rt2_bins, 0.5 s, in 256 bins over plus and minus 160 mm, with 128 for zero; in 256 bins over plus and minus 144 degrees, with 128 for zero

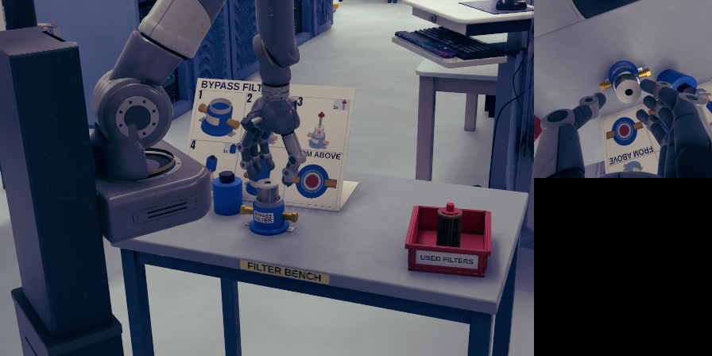R 449 196 141, -1 8 -100, -26 96 8, 64, tips 0 -42 176, 30 36 177, 0 46 178, -30 36 178. Base. Camera -388 -1175 768, 48 80 -37, 85 -53 -3

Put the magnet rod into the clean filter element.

0 179 60 148 128 128 128 206 128 143 128 128 113 129 128 108 128 128 113 128 128 128 128
